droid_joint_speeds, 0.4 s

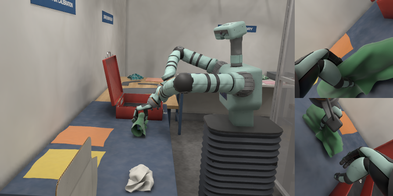R joints 112 48 -107 114 -134 60 -108, 487 -56 99, -8 -2 -100, 96 27 -8, 24, tips 13 21 104, 18 58 105, 3 58 105. L joints 92 45 -94 103 64 -85 128, 569 100 63, 16 2 -99, -97 -16 -16, 24, tips 9 -11 105, 18 -46 107, 3 -48 108. Torso joints 250. Base. Camera 457 1514 528, 5 -97 -23, -100 -6 4

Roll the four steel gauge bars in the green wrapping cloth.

[0.00, 0.00, 0.00, 0.00, 0.00, 0.00, 0.00, 0.70, 0.000, 0.000, 0.000, 0.000, 0.000, 0.000, 0.000, 0.000, 0.000, -0.09, -0.06, -0.08, 0.11, -0.49, -0.32, 0.42, 0.89, 0.000, 0.000, 0.000, 0.000, 0.000, 0.000, 0.000, 0.000, 0.000, 0.000, 0.000, 0.000, 0.000]
